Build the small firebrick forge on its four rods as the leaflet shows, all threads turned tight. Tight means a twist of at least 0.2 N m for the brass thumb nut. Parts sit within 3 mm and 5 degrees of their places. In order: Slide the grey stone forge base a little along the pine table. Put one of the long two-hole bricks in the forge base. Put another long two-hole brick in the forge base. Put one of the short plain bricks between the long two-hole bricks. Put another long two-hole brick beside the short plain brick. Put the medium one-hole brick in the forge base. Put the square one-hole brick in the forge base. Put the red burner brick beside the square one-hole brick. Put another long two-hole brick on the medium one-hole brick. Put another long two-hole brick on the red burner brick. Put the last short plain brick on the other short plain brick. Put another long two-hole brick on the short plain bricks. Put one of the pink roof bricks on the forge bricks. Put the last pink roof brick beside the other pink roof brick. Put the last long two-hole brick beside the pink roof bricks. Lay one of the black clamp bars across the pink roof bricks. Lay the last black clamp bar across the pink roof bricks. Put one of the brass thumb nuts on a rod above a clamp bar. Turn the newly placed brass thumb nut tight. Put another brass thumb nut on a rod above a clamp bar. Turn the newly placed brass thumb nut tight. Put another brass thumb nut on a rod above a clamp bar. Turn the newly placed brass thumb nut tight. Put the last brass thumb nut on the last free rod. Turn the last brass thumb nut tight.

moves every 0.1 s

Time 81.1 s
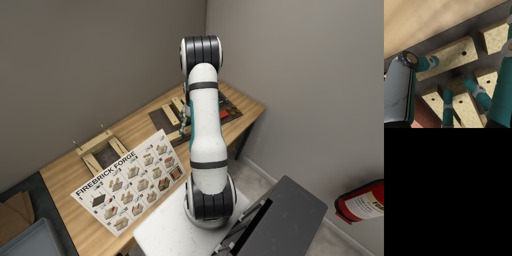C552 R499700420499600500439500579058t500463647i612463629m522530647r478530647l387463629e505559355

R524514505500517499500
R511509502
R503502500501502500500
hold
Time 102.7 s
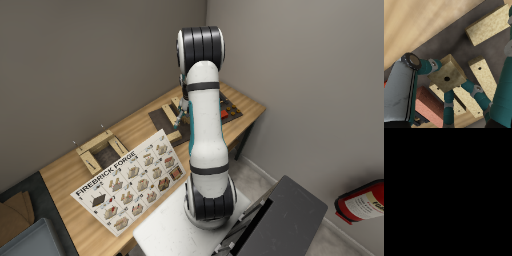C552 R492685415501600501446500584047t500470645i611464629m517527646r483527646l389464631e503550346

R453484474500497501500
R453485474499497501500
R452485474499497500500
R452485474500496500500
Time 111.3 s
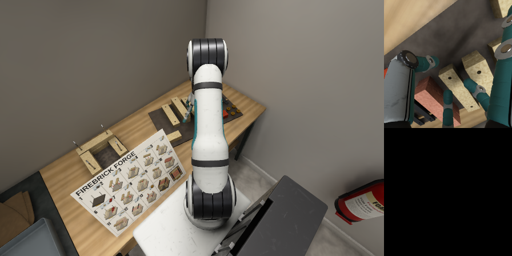C552 R508692433500600500446500584058t500463646i612464631m522530647r478530646l388464630e509562357

R552502513500502500500
R552502513500503499500
R552503513500503499500
R550507513501502499500
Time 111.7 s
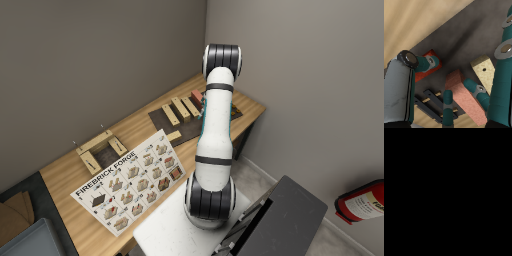C552 R528694439500600499449500586058t500463646i612464631m522530647r478530646l388464630e520568360

R546513511501502500500
R531520506500502500500
R515522502
R503514500
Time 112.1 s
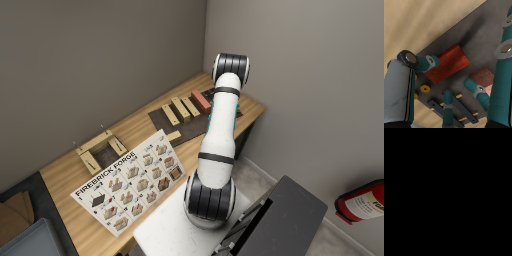C552 R544702443499600499451500587058t500463646i612464631m522530647r478530646l388464630e526577364

R500504499501500499500
Ri502499498
hold
hold
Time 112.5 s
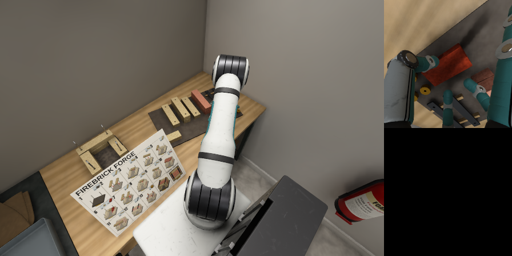C552 R544703443500600500451500587058t500463646i612464630m522530647r478530646l388464630e527578365

Ri500500499
R499499498
R498499497
hold
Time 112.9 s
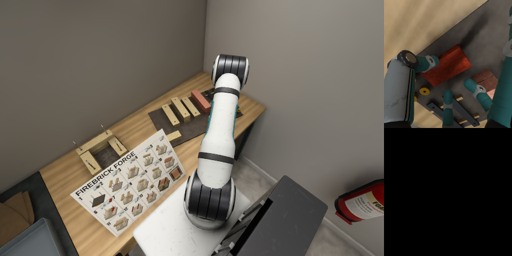C552 R544703443500600500451500587058t500463646i612464629m522530647r478530646l388464630e527577364

Ri500500501
hold
Ri500500501
R500503499
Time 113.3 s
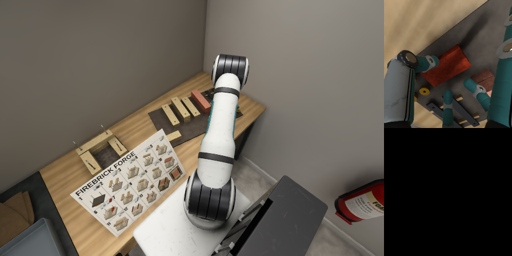C552 R544703443500600500451500587058t500463646i613464629m522530647r478530646l388464630e527577364

R498512500500501500500
R498518500i501500499
R498519499
R500513499
